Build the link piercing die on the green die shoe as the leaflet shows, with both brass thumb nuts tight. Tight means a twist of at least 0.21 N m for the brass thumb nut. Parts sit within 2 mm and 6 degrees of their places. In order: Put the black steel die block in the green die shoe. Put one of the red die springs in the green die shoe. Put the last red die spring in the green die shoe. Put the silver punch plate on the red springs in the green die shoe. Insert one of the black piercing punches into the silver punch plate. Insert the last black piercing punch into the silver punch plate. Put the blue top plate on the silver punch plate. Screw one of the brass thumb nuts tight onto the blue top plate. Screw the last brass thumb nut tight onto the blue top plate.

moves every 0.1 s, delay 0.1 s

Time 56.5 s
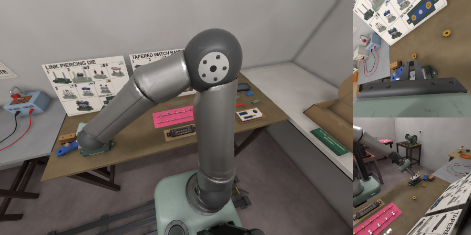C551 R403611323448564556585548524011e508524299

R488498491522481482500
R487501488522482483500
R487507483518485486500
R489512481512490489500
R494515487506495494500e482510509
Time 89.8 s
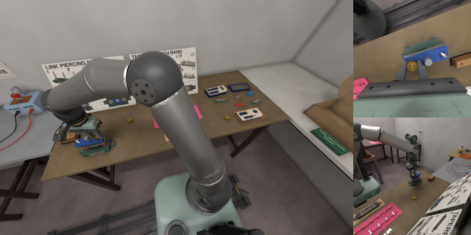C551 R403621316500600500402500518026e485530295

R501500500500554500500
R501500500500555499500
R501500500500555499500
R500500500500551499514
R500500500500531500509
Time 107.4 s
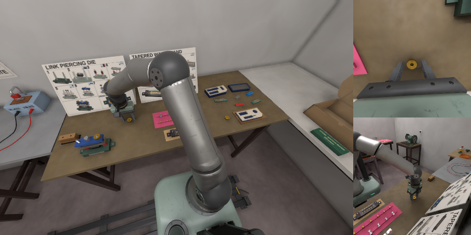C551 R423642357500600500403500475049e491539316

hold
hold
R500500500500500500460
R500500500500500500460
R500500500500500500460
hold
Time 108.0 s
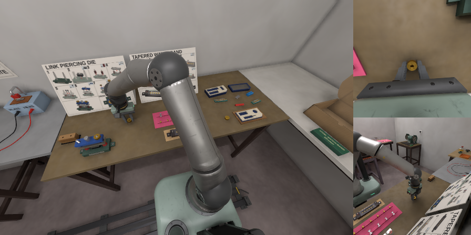C551 R423643357500600500403500475027e491539316

R500498500
R500491500
R500483500
R500480500
R500482500
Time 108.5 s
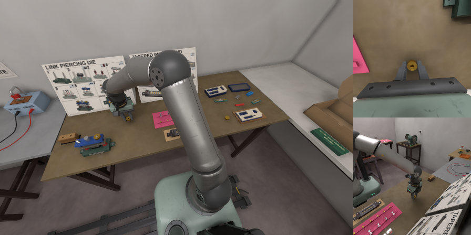C551 R423637357500600500403500475027e492537315

R500489500
hold
hold
R497490496500491500500
R492479492500479500500
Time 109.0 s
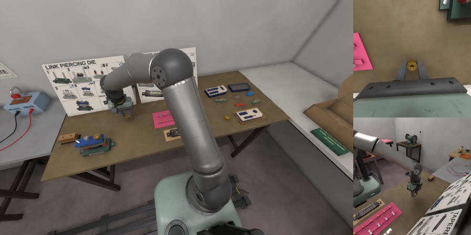C551 R422631355500600500406500465027e493535313

R487476485500466500500
R483479481500456500500
R481481478500450500500
R480484478500449500500e499504505
R480486478500449500500
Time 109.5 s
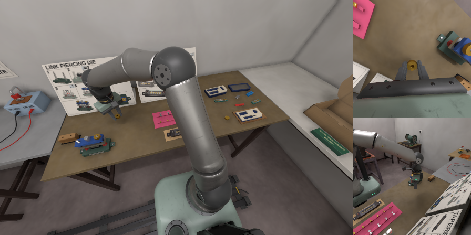C551 R414621346500600500458500409027e494535313

R480487478500448500500
R480488477500448500500
R480490477500448500500
R480490477500448500500
R480490478500449500500
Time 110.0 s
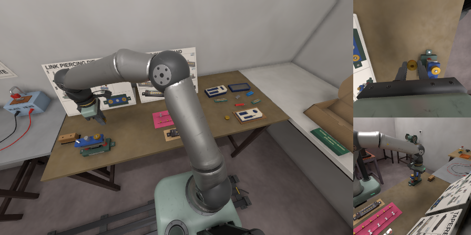C551 R403614333500600500553500415027e490539316

R480490478500449500500e488513509
R480491478500449500500
R481493478500448500500
R481494477500448500500
R480495477500449500500
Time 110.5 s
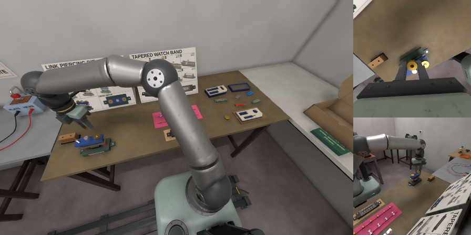C551 R392610321500600500600500498027e482546319

R480497478500450500500
R482502480500454500500
R485506483499462500500
R491511489499475500500e490513505
R496514495500487501500e496509506
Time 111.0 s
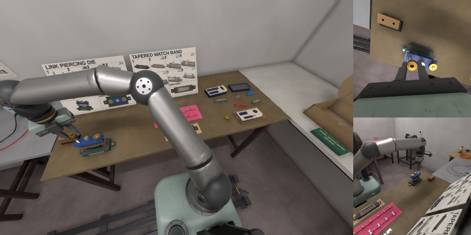C551 R383613311500600500573500569027e473553320

R499509499
R500503499500499500500
R500500500
hold
hold
hold
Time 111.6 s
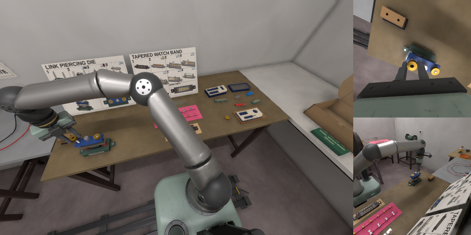C551 R383614311500600500571500570027e473554321

hold
R499503500
R499507499
R499509499
R500508500
R500507500
R500506500
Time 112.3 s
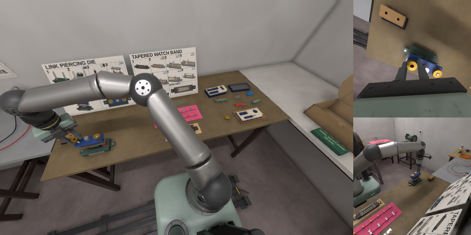C551 R383618311500600500571500570027e472555321

R500504500
hold
hold
R500501500500523500500
R500501500500546500500
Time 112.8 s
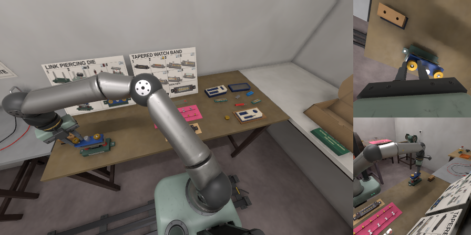C551 R383619311500600500580500560027e472555320

R500501500500554500500e500491491
R500501500500555500500
R500501500500555500500
R500501500500555500500
R500501500500555500500
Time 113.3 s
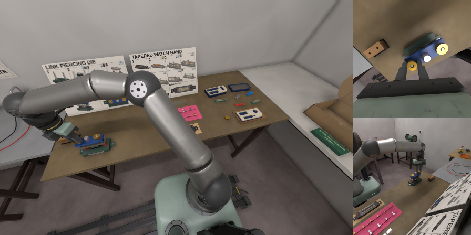C551 R383619311500600500592500461027e472549314

R500501500500555500500
R500501500500554500500
R500501500500554500500e498494490
R500501500500555500500
R500501500500555500500
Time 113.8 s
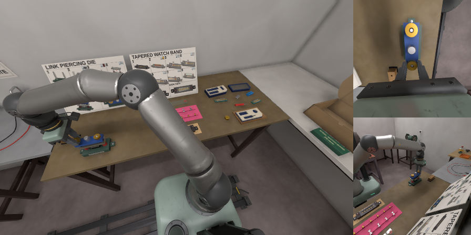C551 R383619311500600500502500400027e472545307

R500501500500554500500
R500501500500554500500
R500501500500555500500
R500501500499555500500
R500501500499554500500
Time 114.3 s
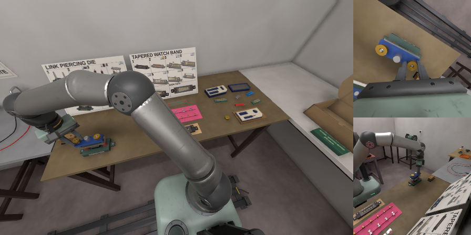C551 R383619311500600500415500448027e470541299

R500501500500554500500
R500501500500555499500e497498491
R500501500500555500500
R500501500500555500500
R500501500500555499500
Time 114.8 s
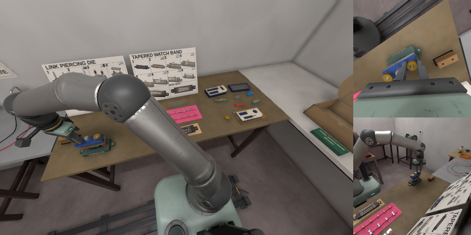C551 R383620311500600500408500538027e469540293

R500501500500554500500
R500501500500554500500
R500501500500555499500
R500501500500551499515
R500501500500531500509
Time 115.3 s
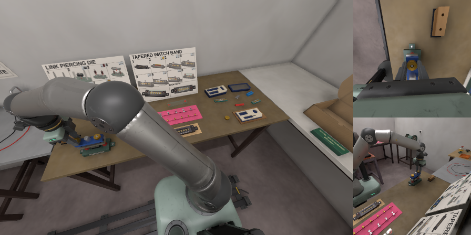C551 R383620311500600500485500599041e467539287

R499501500500511500500
R500500500
R500500500500496500500
R500499500500476500500
R500500500500456500500
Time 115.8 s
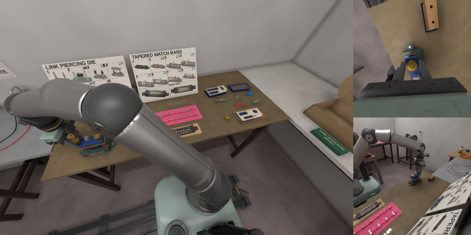C551 R382620311500600500479500598036e467539287

R500500500500447500500e504502514
R500500500500445500500
R500500501500445500500
R500500500500446500500
R500500500500446500500
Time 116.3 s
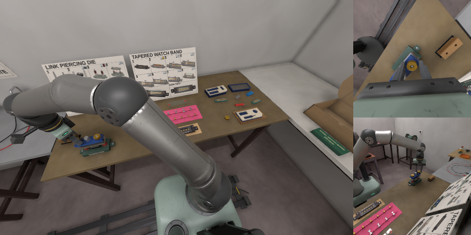C551 R383620311500600500405500533036e469540294

R500500500500445500500
R500500500499445500500
R500500500499445500500
R500500500500446500500e503505515
R500500500500446500500
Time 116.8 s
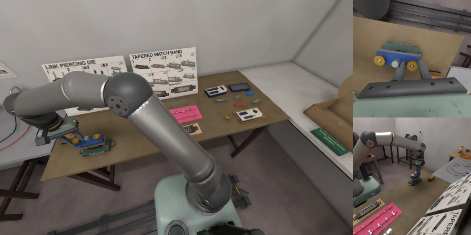C551 R383620311500600500425500434036e470542300

R500501500500445500500
R500500500500445500500
R500500499500446500500
R500501500500446500500
R500500500500445500500
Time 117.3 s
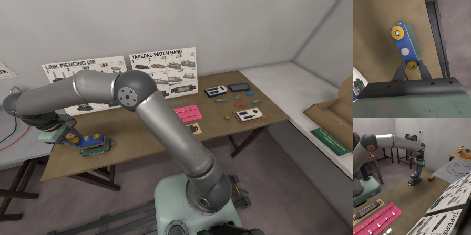C551 R383620311500600500519500402036e471545307

R500500500499445500500e502509516
R500500500499446500500
R500500501500446500500
R500500499500445501500
R500501500500445500500
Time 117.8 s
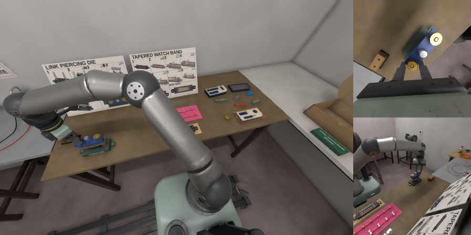C551 R383620311500600499594500467036e472549315

R500500500500446500500e500512514
R500500500500446500500
R500500501500445501500
R500500500500449500500
R500500500500469500500
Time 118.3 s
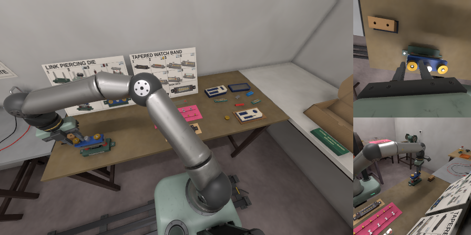C551 R383620311500600500574500568036e472555321

R500501500500489500500
hold
R500500500500501500482
hold
R500500500500500500500
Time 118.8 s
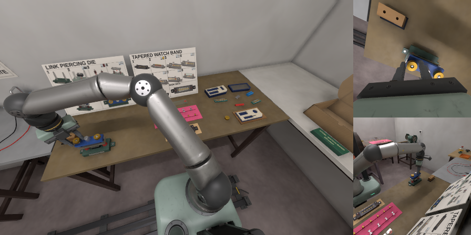C551 R383620311500600500571500570036e472556321

hold
hold
hold
hold
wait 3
R500500500500523500500e500498497
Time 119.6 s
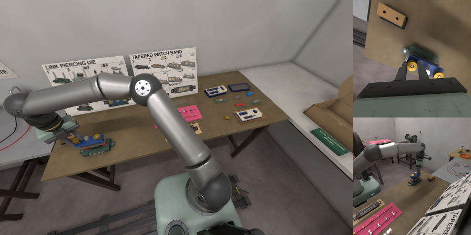C551 R383620311500600500571500571027e472556322

R500500500500547500500
R500500500500554500500
R500500500500554500500
R500500500500555500500
R500500500500555500500e499491489
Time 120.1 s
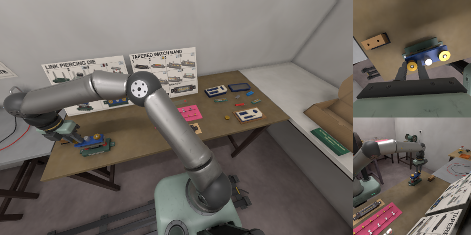C551 R383620311500600500598500481027e472550315

R500500500500554500500
R500500500500554500500
R499500500500555499500
R499500500500555499500
R499500500500554500500
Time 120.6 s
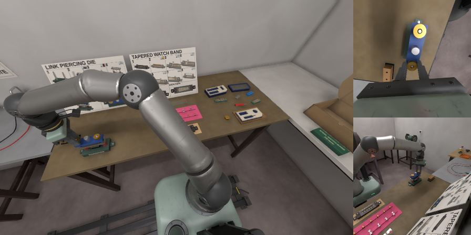C551 R383620311500600500523500403027e471545308

R499500500500554500500e499494490
R499500500500555500500
R499500500500555500500
R499500500500555500500
R499500500500555500500
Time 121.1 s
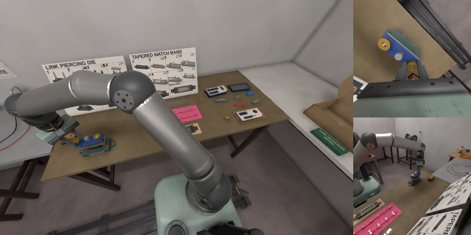C551 R383620311500600499435500424027e470542301

R499500500500554500500
R499500500500554500500
R500500500500555500500
R500500500500555500500e498498491
R500500500500555499500
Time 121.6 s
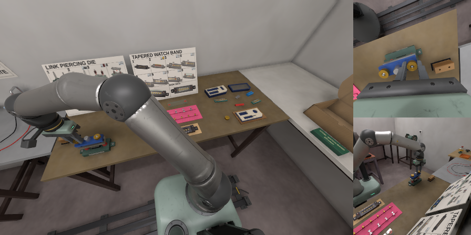C551 R383620311500600500402500518027e469540295

R500500500500555499500
R500500500500554499500
R500500500500554499500
R500500500500554499500
R500500500500551499515
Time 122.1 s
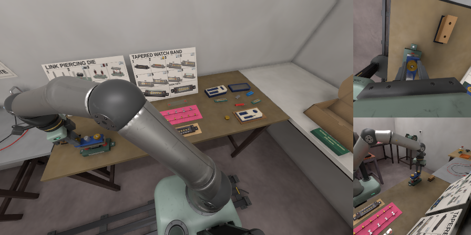C551 R383620311500600499466500594027e467539288

R500500500500532500509
R500500500500511500500
hold
R500500500500496499500
R500500500500476500500
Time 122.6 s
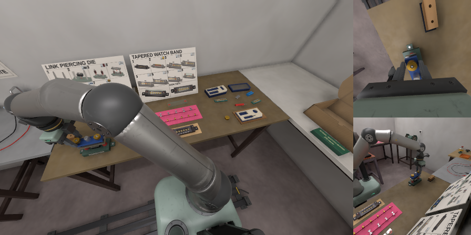C551 R383620311500600500492500600036e467539286

R500500500500456500500
R500500500500447500500
R500500500500445500500
R500500500500445500500e505502515
R500500500500446500500
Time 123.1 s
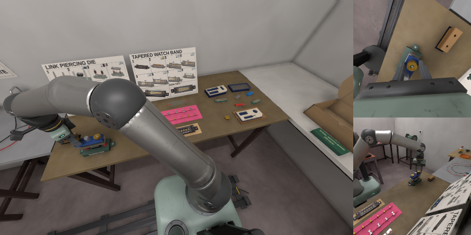C551 R382620310500600500414500551036e468540292

R500500501500446500500
R500500500499445500500
R500501500499445500500
R500500500500445500500
R500500499500445500500
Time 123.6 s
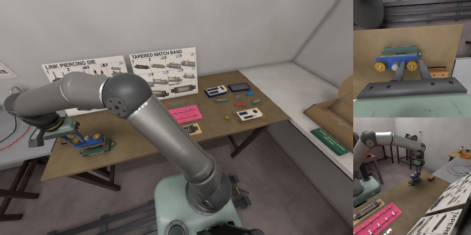C551 R382620311500600500413500451036e470541299

R500500500500446500500
R500500500500446500500
R500500500500445500500e503506516
R500500500499445500500
R500501500499446500500
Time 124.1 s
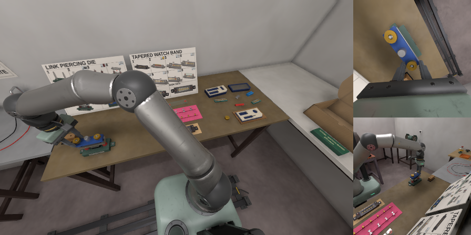C551 R383620311500600500499500400036e471545307

R500500500500446501500
R500500500500445500500
R500500500500445500500
R500500500500446500500
R500500500500446500500e501511515
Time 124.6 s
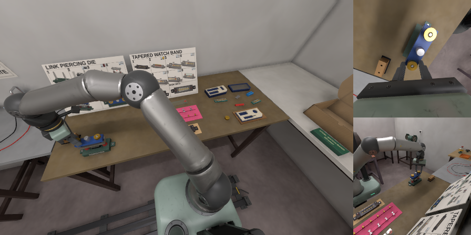C551 R383620311500600500586500448036e472548313

R500500500500445500500
R500501500500445500500
R500500500500446500500
R500500500500446501500
R500500500500449500500e501512512
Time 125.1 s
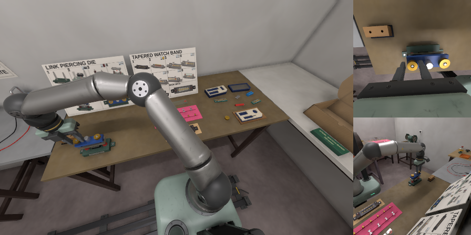C551 R383620311500600500588500548036e472554320

R500500500500468500500
hold
hold
R500500499500500500482
hold
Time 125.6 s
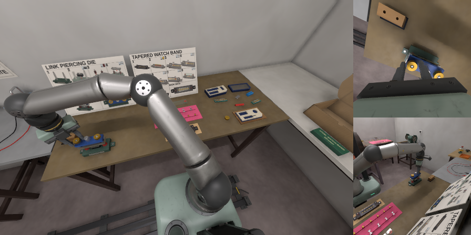C551 R383620311500600500571500571027e472556322

hold
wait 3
R500500500500524500500
R500500500500547500500
R500500499500554500500
R500500499500554500500
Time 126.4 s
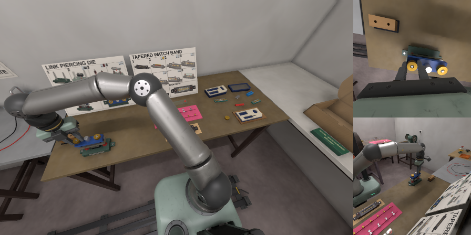C551 R383620311500600500595500532027e472553318

R500500499500555500500e500492490
R500500499500555500500
R500500499500554500500
R499500499500554500500
R499500499500555500500
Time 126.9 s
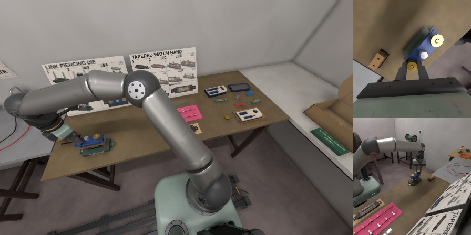C551 R383620311500600500576500435027e472547311

R499500500500555500500
R499500500500554500500
R499500500500554500500
R499500500500555500500e498495490
R499500500500555500500
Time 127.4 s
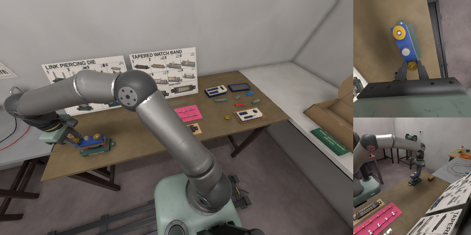C551 R383620311500600500482500402027e471543304

R499500500500555500500
R499500500500555500500
R499500500500555500500
R499500500500554500500
R499500501500554500500
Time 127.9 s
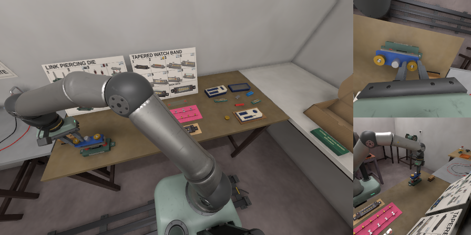C551 R383620310500600500406500467027e470541297

R500500501500555500500
R500500501500555500500
R500500501500554499500e497499491
R500500500500555499500
R500500500500555499500
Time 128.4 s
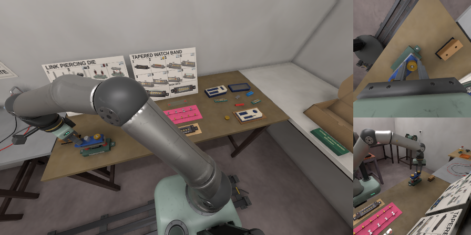C551 R382621310500600500431500573027e468539291

R500500500500554499500
R500500500500550500514
R500500500500532500509
hold
hold
